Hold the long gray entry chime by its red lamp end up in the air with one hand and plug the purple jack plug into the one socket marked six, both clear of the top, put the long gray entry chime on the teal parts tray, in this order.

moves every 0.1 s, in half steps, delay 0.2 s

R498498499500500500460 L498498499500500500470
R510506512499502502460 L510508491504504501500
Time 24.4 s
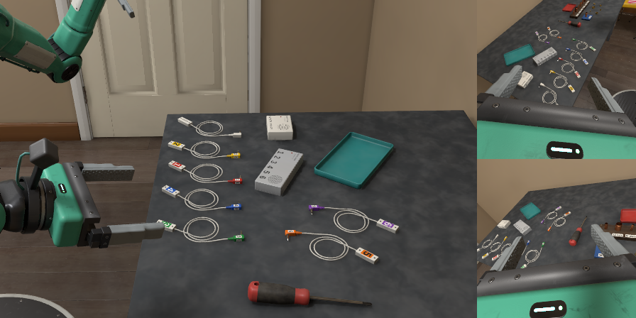C533 R467619409584531544542513410108e361664352 L453608577549546426413528460106e377660623

R528518534497504508460 L530522477509508503500
R547530553495506513460 L552536464515512505500
R561534567493510514473 L565546456519516507500
R565536573492510516500 L569550451521518506500e546450519
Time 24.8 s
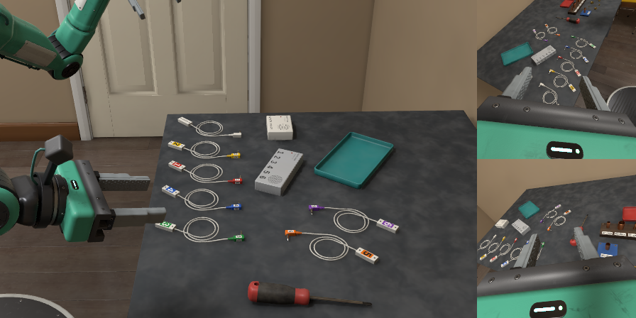C533 R474624417583538541538514409030e369665356 L461613572542553426409528468080e379656625

R564536575492510516500 L572550450521518506500e558450511
R565534573494512517500 L572546450519518507500e570452502
R564532575494512517500 L572544450519518507500e581458489
R566532575492512516500 L574546450519520507500e592474470
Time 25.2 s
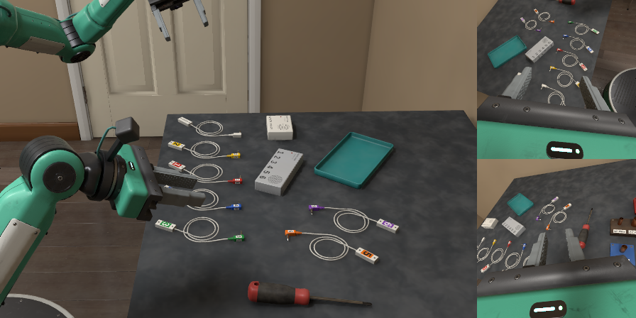C533 R487631431581548533531513406030e388665370 L475622562530564429405527483080e391646628

R566532575492512516500 L574544450519520507500e597488450
R563536572492512516500 L572546450518520509500
R562536569492512516500e563470572 L570548449518520509500
R563540572492512516500e565450549 L570552449517520506500
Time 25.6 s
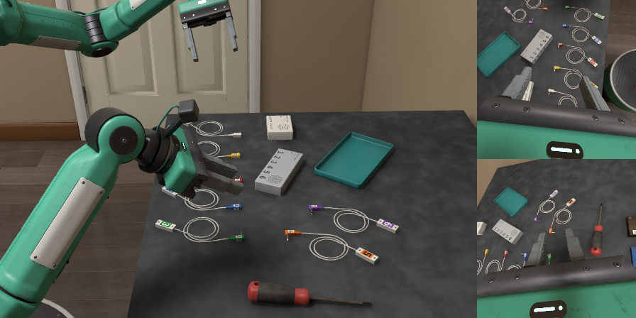C533 R501638447577560523521511403030e403662386 L490632552516574435402522501080e410642620

R562544569493510514500e566430530 L569554451517520506500
R561550567495510515500e565420526 L568558453516520508500
R560554562495512515500e562418535 L566560454514520507500
R558558562493512514500e556422550 L563564455514520507500
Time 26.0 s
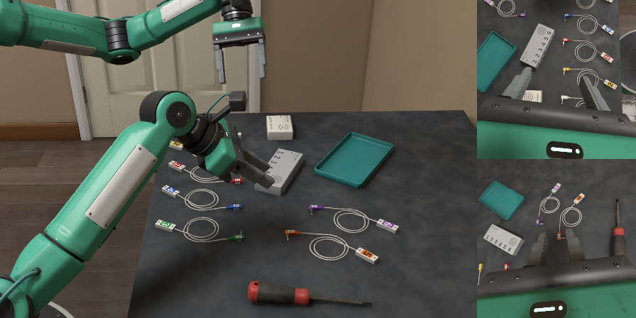C533 R515648462571569514512507401030e417649395 L505644542501582442403515518080e426641605

R556560561493510512500e550430567 L561568456514520507500
R553562558495510513500e541446585 L557570459512518507500
R550564555495510513500e533452597 L554570462512516507500
R545560551496510511500e525456601 L548564467511516506500
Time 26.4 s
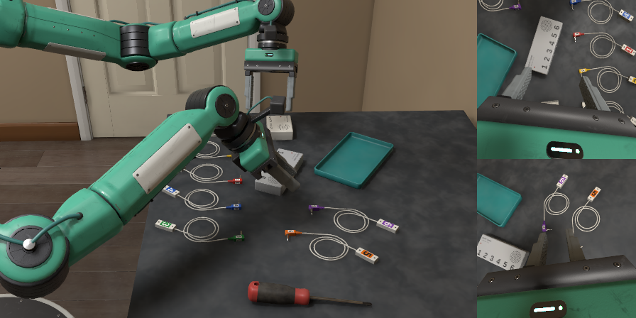C533 R529663477563577504503502400030e427635408 L519660532487586451406505535080e439638589

R538548542497508509500e518456596 L541554470509514505500
R523532525e512468566 L525536479506508502500
R507510509499502502500 L510512489
hold
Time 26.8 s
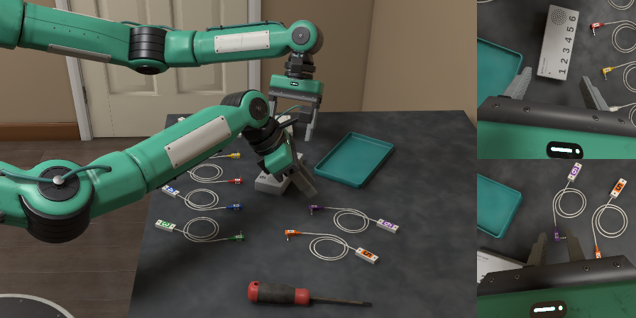C533 R536672485559581499498500400030e431627426 L527670527480588457409500542080e447633574

hold
L496498499
hold
hold
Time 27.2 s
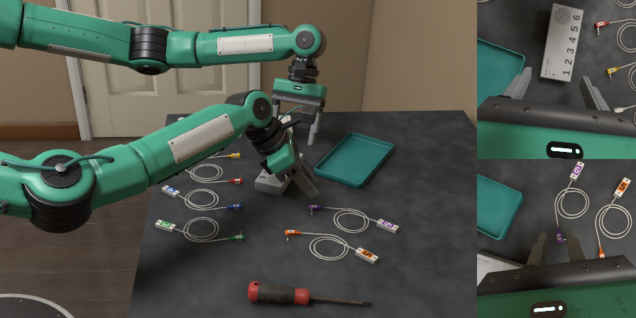C533 R536672485559581498498500400030e431626426 L527670527480588457409500542080e447633573

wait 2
R501512496 L491510488502502501500
R506526496501502498500 L486526480502504501500
R510536495 L485540477
R511536498 L489542483500502500500
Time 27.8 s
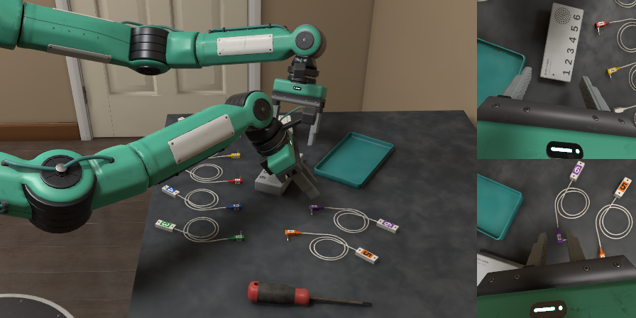C533 R536674485559581498498500400030e431627427 L526671525480588458410500543080e447634573

R509530499 L491534488
R505522498 L492524493
L495512496
hold
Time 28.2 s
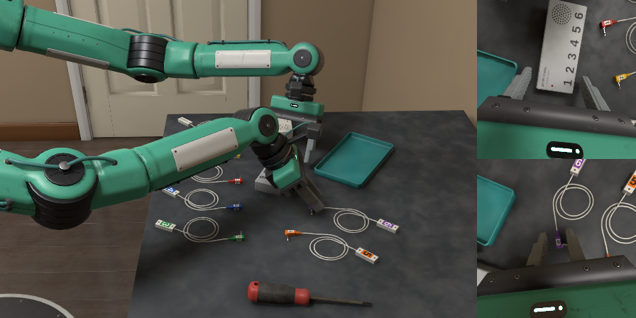C533 R539681484559581498497500400030e430629432 L525680523479588458410500544080e445638571

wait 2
R496498499
hold
L495496496
R494496498 L495494496
hold
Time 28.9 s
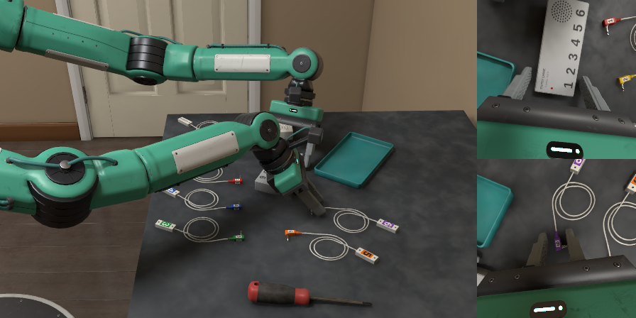C533 R539682484559581498497500400030e430629432 L525681522479588458410500544080e445638571

hold
L496496499
hold
R496496499500500500470 L496498499500500500460
L496498499500500500460
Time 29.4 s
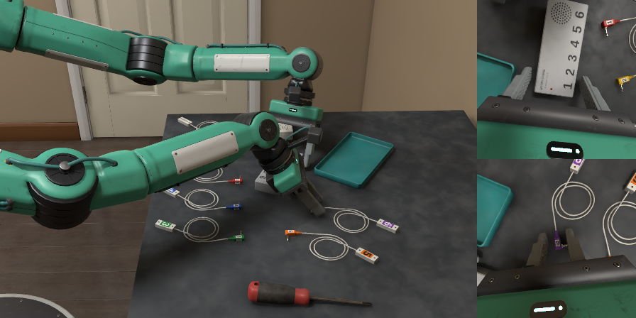C533 R539682484559581498497500400030e430629432 L524680522479588458410500544080e445638571

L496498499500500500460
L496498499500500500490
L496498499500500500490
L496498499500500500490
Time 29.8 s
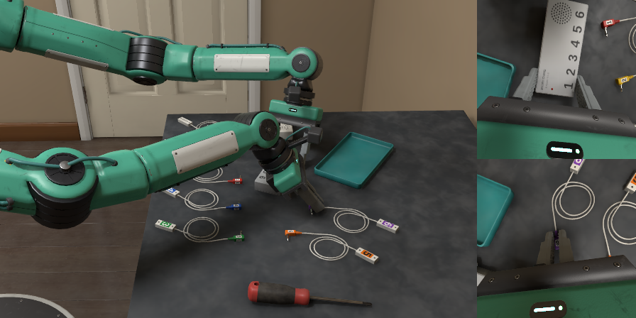C533 R539682484559581498497500400009e430629432 L524680522479588458410500544060e445639571

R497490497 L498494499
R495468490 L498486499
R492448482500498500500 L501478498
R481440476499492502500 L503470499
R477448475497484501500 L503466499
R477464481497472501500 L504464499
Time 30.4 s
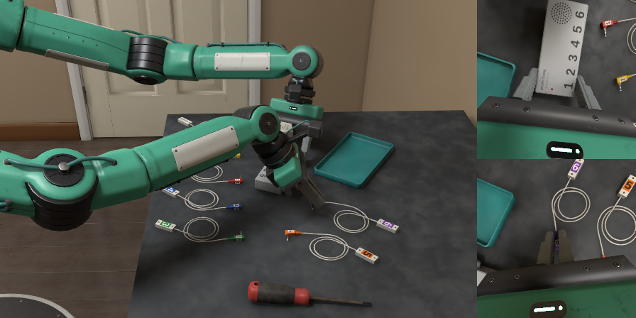C533 R538674481559581499499499400010e431626425 L525677522479588458410500544060e446637571

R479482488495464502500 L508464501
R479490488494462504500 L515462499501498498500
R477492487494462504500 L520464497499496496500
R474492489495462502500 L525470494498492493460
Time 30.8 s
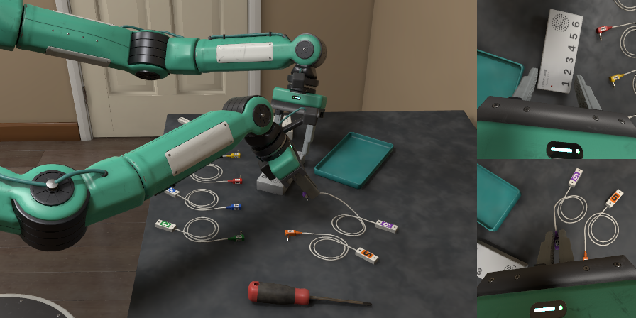C533 R534669479558581508519497402009e431626413 L527671522479588458410500544059e448633570

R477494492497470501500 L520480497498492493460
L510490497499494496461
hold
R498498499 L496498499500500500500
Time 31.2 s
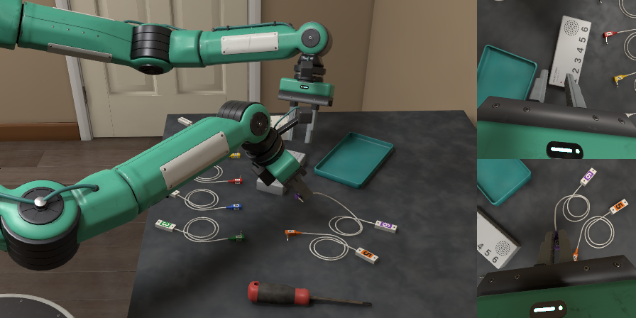C533 R530667477553582519541494409009e430627406 L532666522484589456408503540007e449630568

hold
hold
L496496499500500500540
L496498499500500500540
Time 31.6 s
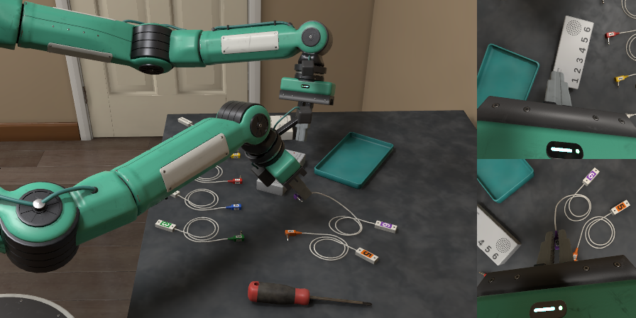C533 R530668477553583519541494409009e430627406 L532666522484589456408503540000e449630568

L496498499500500500540
L496498499500500500540
L496496499500500500536
hold
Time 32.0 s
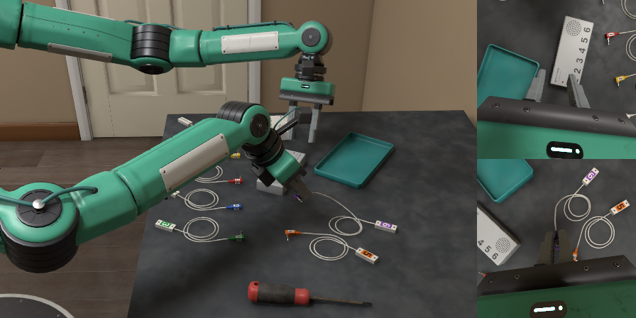C533 R530667477553583519541494409009e430627406 L532666522484588456408503540065e449630568

hold
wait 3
L494498500
L490502503502502501500
L485506505501504503500
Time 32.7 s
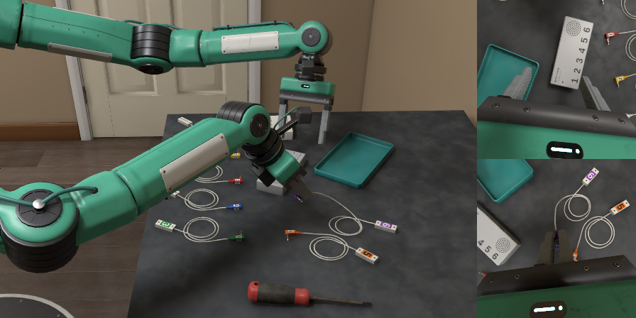C533 R530667477553583519541494409009e430627406 L531666522484588456408503540080e449630569

L481510506501506503500
L479514505501508503500
L477522504501508503500
L480528501
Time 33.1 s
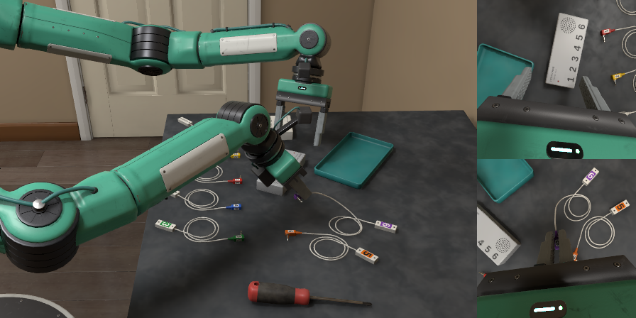C533 R530667477553583519541494409009e430627406 L529669523481589458410502543080e448632570

L486534497499502502500
L492534493
L495530492
L494524493
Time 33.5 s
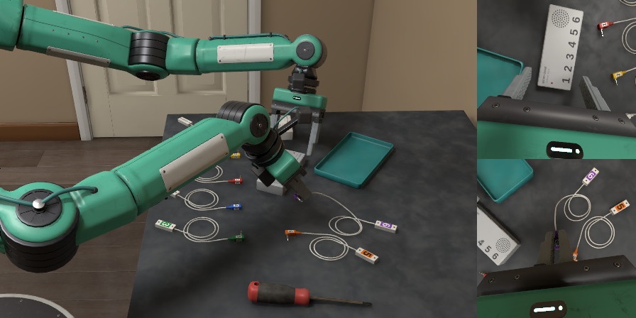C533 R530667477553583519541494409009e430627406 L526676523479588458411500546080e447636570

L495518496
L495512496
hold
L496500499
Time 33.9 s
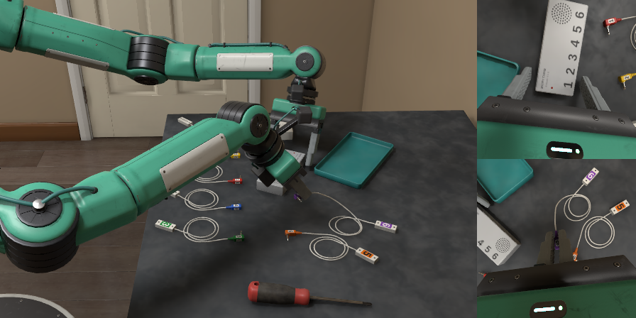C533 R530667477553583519541494409009e430627406 L526680522479588458411500545080e446637569

hold
hold
R494496500500492500500 L496496499500500500460
R490496503498482499500 L496496499500500500460
R488494504496474499500 L496496499500500500460
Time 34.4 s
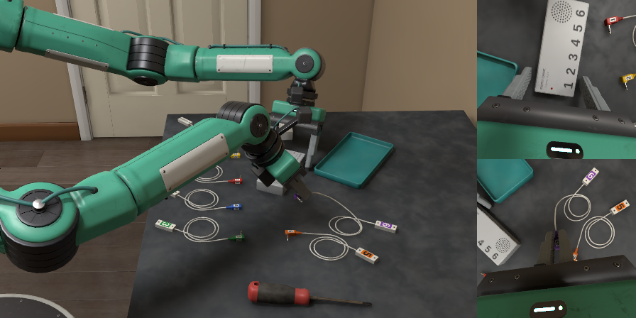C533 R530667477552583521544494411009e430627406 L526681522479588458411500545060e446638569

R485494505496470499500 L497496497500500500490
R483492506496466499500 L497496497501500498490
R481492506496464499500 L499494497501500498490
R482490508496462499500 L499478497
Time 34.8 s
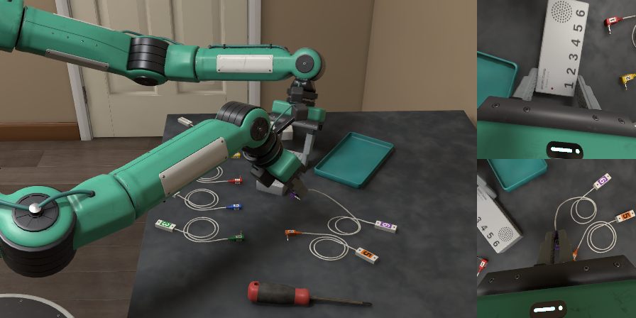C533 R527667479548583529563491423009e429626403 L526681522479588458411501546060e446638569

R482490508497462497500 L501456492
R483492511499464496500 L508436484500498500500
R481492512499464496500 L520428475499494497500
R483492513500464494500 L536432464497486490500
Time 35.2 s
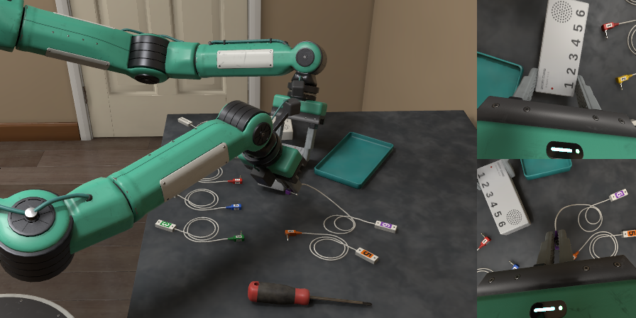C533 R525665481542582538579488440009e429626401 L527674521479588458411500545060e447635569

R484492513500464494500 L548446456495476483500
R484492513501464492500 L550454446492472480500
R484492515501464492500 L543458439492474480500
R487492512500466494500 L531464443494476483500e502498484
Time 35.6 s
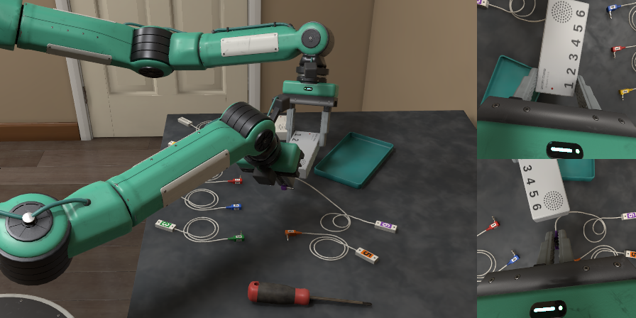C533 R522664484534581548591484462009e429627401 L536662512494588454406510532060e450630564

R493492508500470494500 L518474451493478485500e499506496
R504490506499480496500 L501490462
R513490505 L487504472497496497500
R510492502500498500500 L487504484
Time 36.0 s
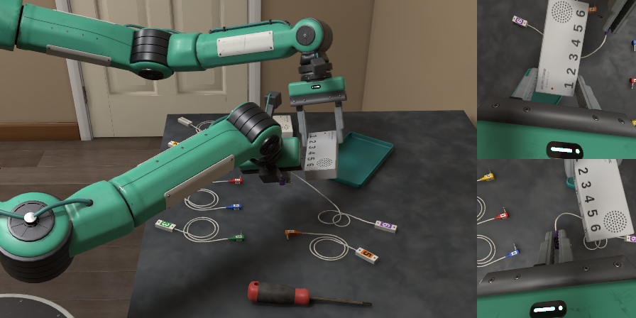C533 R521662486527579555596480483009e429627403 L541658501510586451404521517060e450632563

L491502495
hold
hold
R502494494498498499500
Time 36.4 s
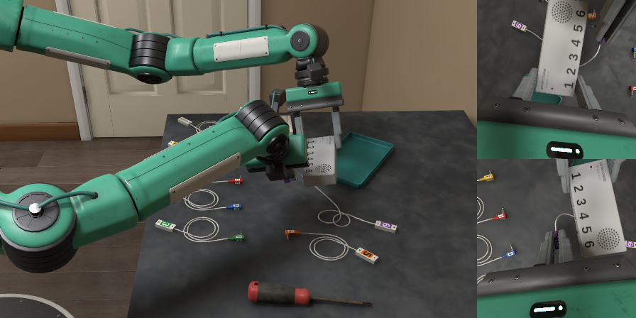C533 R523662486527579555596480483009e430626405 L539659500510586450404521517060e449633563

R508492490
R512488491501496498500
R512492491
R513492494500496500500
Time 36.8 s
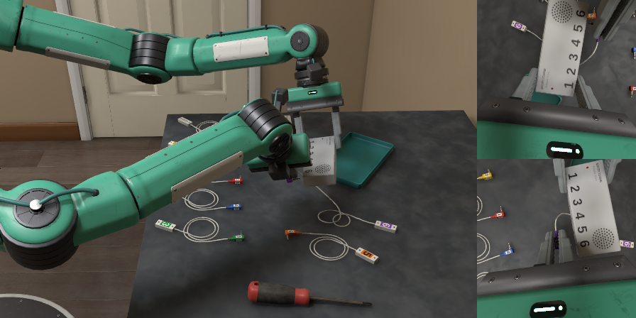C533 R524661485526579555597479484009e430625406 L539659500510586450404521517060e449633563

R513494494498496499500
R515492495498496499500
R515492493498496499500
hold
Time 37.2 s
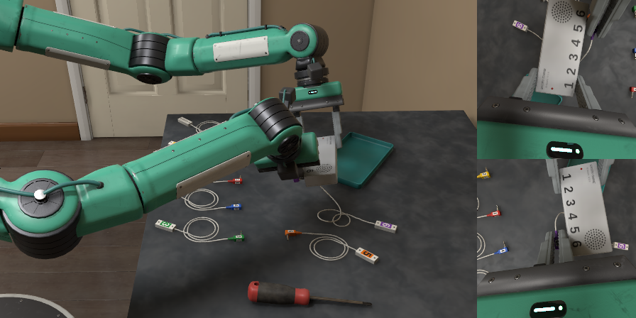C533 R527660484524580556597480488009e432622410 L540659500511586450403521515060e449634563

hold
hold
R497496497501504498500
R492498499501506498500
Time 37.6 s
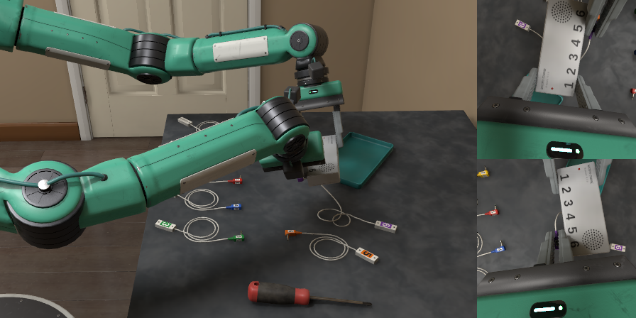C533 R528660484523580556597480489009e432621412 L540659500512586450403521514060e449634563

R487500500501508498500
R487500502503508499500
R489498500
hold
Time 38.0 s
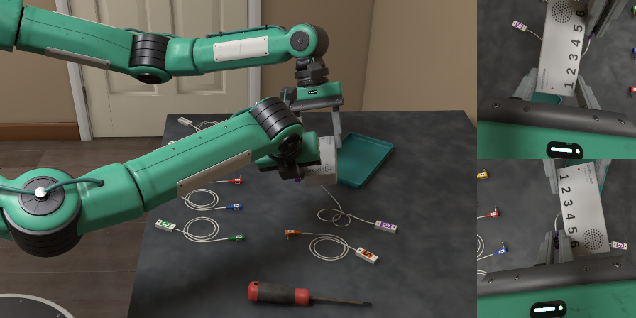C533 R527661484526579555597479484009e431623408 L539659500510586450404521517060e449633563

R498496499
R501496498498498499500
hold
hold
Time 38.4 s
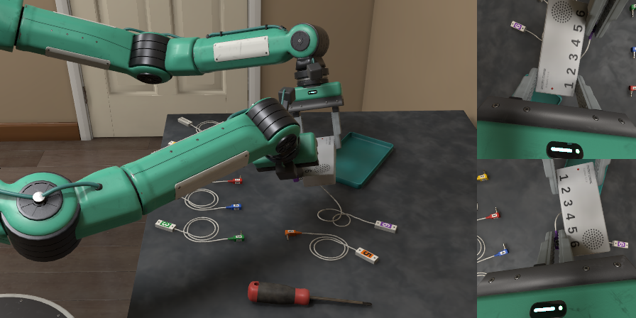C533 R527660484526579555597479485009e431623409 L540659500510586450404521517060e449633563

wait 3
R497496497
hold
hold
R499496497
hold
R497496497
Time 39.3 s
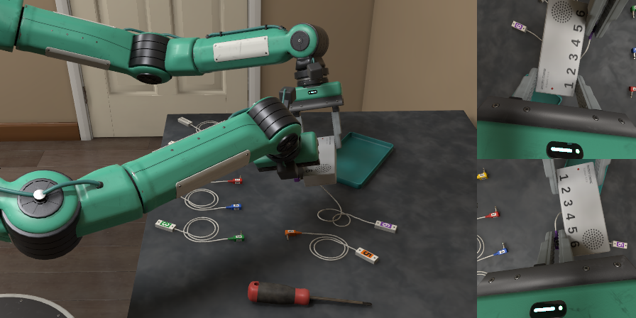C533 R527660484526580555597479485009e431623409 L540659500510586450404521516060e449633563

R494496498
R492498497502502501500
hold
L498496499
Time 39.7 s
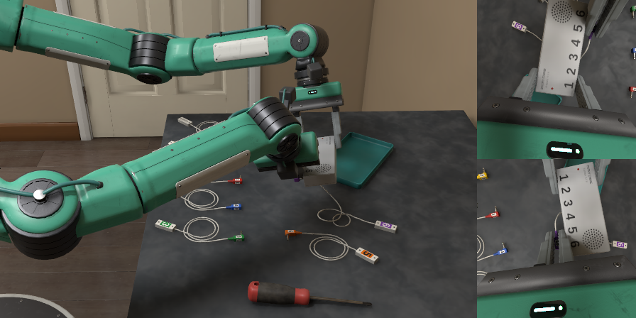C533 R527660484526579555597479484009e431623408 L539659500510586450404521517060e449634563

R498496499
R501496498498498499500
hold
hold
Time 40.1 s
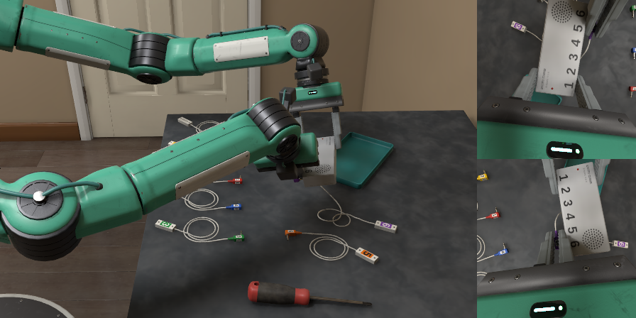C533 R527660484525579555597480485009e431623409 L540659500510586450404521516060e449633563

hold
R494496498501502498500
R492496499
hold
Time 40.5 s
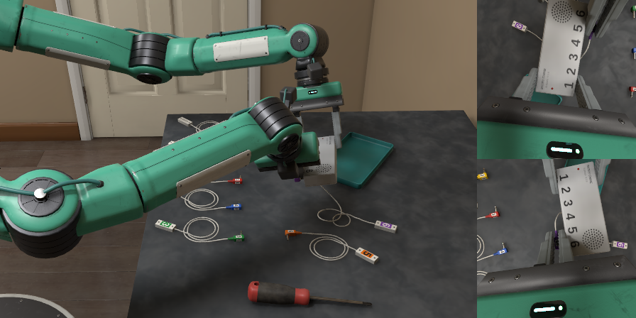C533 R527660484526579555597479485009e431623409 L540659500510586450404521517060e449633563

hold
R499496497
R501496498500498500500
hold
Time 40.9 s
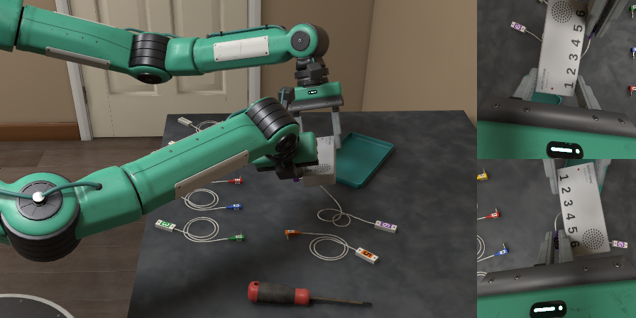C533 R527660484526579555596479484009e431623408 L539659500509586450404521517060e449633563

hold
R497496497
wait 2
R494498498500502500500
R492498499
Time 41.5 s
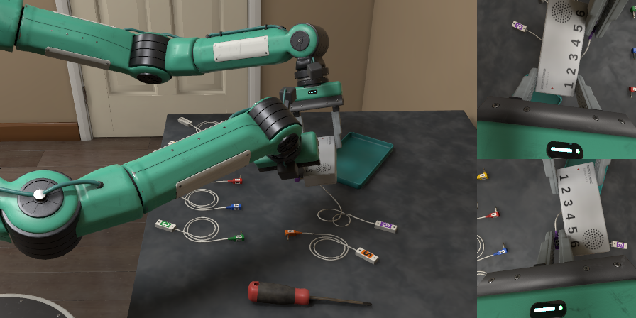C533 R527660484526579555597479485009e431623409 L540659500510586450404521516060e449633563

R492498499500502500500
R494496498
R499496497
R501496498500498500500
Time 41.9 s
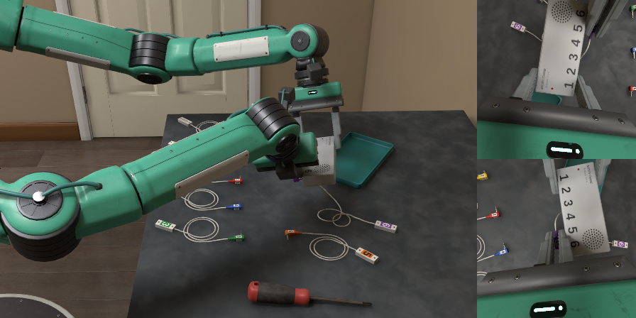C533 R526660484526579555596479484009e431623408 L539659500509586450404520518060e449633563

R501496498
hold
hold
hold
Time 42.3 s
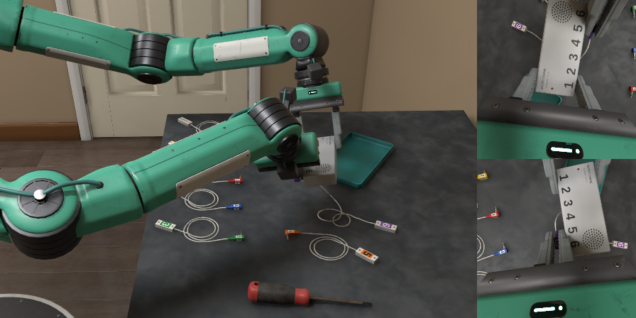C533 R527660484525579555597479485009e431623409 L540659500510586450404521516060e449633563

R494496498
R492498499501502498500
hold
hold
R499496497
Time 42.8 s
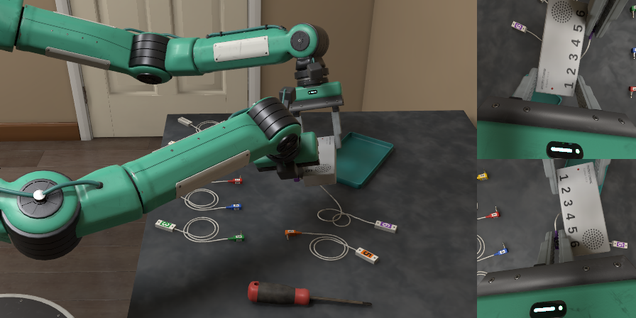C533 R527660484527579555596479484009e431623408 L539659500509586450404520518060e449633563

R501496498500498500500
hold
hold
R497496497
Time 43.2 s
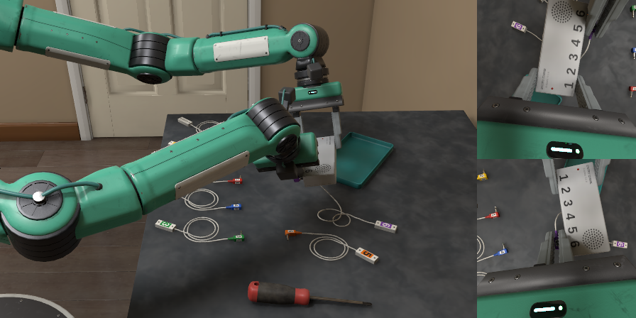C533 R527660484526579555597479485009e431623409 L540659500510586450404521516060e449633563

hold
hold
R494496498500502500500
R492498499
R492498499500502500500
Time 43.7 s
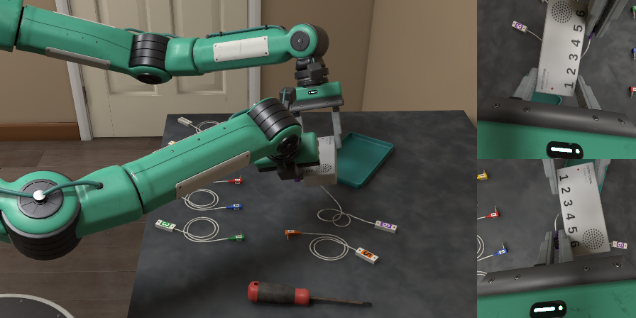C533 R527660484526579555597479485009e431623408 L539659500510586450404521517060e449633563

hold
R499496497
R501496496500498500500
hold
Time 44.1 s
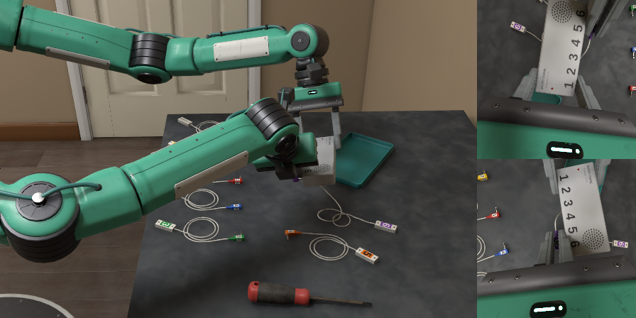C533 R527660484526579555596479484009e431623408 L539659500510586450404521517060e449633563

hold
hold
R494496498
R492498499500502500500
hold
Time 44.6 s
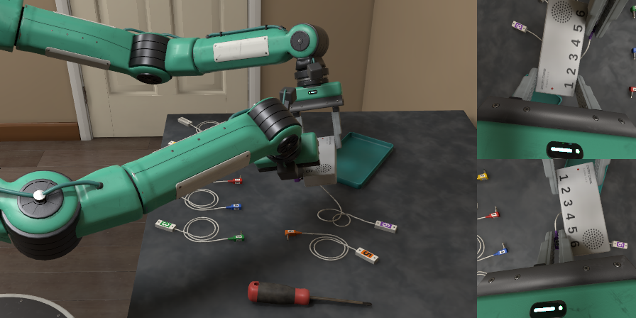C533 R527660484526579555597479485009e431623408 L539659500510586450404521517060e449633563

hold
R499496497
R501496498498498499500
R499496497
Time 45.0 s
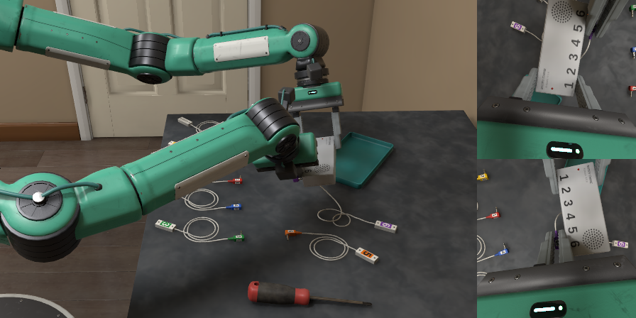C533 R527660484526579555597479484009e431623408 L539659500509586450404520518060e449633563

hold
R497496497
hold
R497496497500500500510
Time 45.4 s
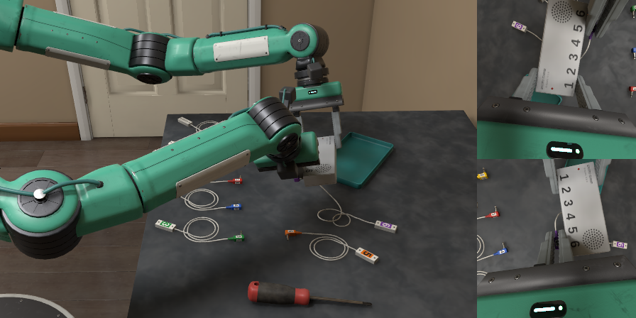C533 R527660484526580555597479485009e431623409 L540659500510586450404521516060e449633563

R496496499500500500504
R497494497
R495486490
R490478486
R489470479
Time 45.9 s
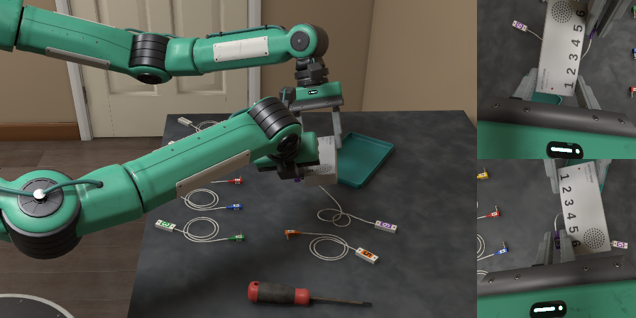C533 R527660484525580555597479485012e431623408 L540659500510586450404521516060e449633563

R487468478
R491476484
hold
hold
